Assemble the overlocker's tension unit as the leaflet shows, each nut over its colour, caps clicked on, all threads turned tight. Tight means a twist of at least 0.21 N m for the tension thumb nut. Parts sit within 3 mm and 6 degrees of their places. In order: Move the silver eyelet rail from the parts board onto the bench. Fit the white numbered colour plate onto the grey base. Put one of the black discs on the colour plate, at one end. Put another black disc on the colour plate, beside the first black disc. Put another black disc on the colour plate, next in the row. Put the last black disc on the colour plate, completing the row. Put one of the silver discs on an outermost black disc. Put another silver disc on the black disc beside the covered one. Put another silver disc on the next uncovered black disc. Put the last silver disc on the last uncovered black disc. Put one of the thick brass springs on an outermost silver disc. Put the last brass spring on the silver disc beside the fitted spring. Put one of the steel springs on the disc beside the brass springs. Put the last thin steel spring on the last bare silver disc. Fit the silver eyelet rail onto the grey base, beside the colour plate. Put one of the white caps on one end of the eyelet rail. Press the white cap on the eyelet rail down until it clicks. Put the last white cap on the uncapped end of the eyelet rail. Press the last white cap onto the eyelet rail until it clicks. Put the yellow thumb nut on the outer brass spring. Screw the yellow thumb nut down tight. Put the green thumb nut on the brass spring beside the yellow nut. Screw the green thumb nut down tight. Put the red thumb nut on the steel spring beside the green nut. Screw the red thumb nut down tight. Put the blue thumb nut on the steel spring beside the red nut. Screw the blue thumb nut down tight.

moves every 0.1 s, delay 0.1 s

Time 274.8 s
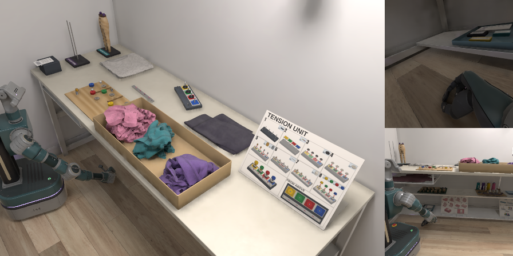C537 R330954703435569532544500590015t515526624i515568625m506544568r490541561l479541554e305871623

R500500500
hold
hold
Rt500503500i500497500
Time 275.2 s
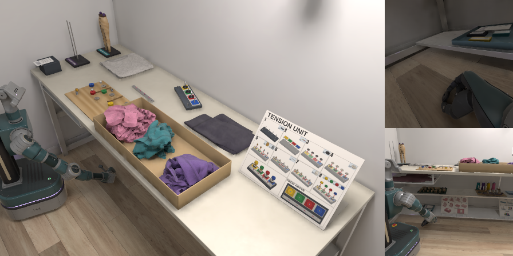C537 R331954703435569532544500590015t515526624i515568625m506544568r490541561l479541554e305871623

Rt500501500i500499500
Rt500499500i500501500
Rt500499500i500501500
Rt500498500i500502500
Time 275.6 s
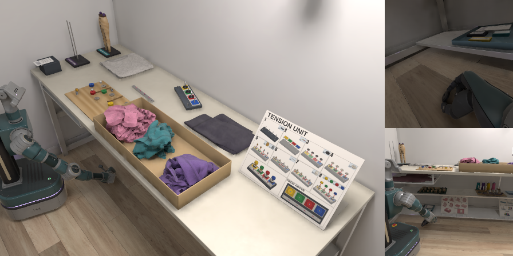C537 R331954703435569532544500590017t515525624i515569625m506544568r490541561l479541554e305871623

Rt500497500i500503500
Rt500497500i500503500
Rt500497500m500500503r500500502l500500502
Rt500497500m500500504r500498503
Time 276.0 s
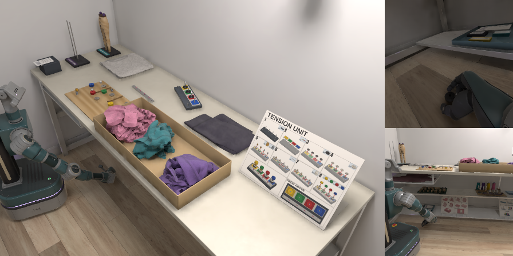C537 R331954703435569532544500590021t515522624i515573625m506544569r490541561l479540555e305871624

Ri500501500m500500505r500498503l500500503
R500499500r500499503
R500497500m500500502
R500494500499500499500l500499501
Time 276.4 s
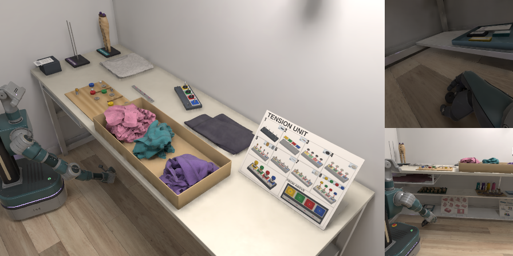C537 R331954703435569532544500590024t515520624i515574626m506544573r490540565l479540558e305871623

R501492500497499494500r500500501
R501491500494498488500m500500501l500499501
R501491500493497484500
R500493500493498483500l500500501
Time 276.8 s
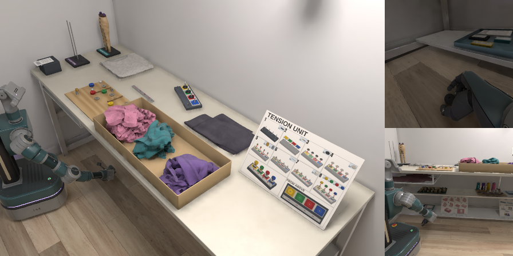C537 R331951702444579525542500591024t515520624i515574626m506544574r490540566l478539559e309869613

R500494500493498484500
R500495500492498485500
R500497500492501487500
R499499500493505489500
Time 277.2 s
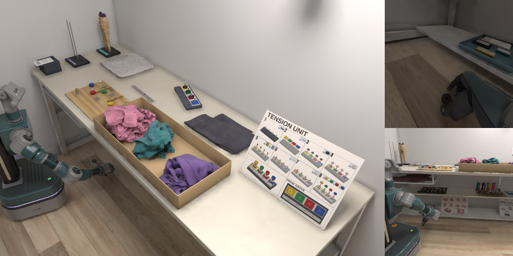C537 R332950702462591515540501591024t515520624i515574626m506544574r490540566l478539559e315862608

R497499500495507491500
R497499500495507492500
R496499501496506493500
R497499502496506493500
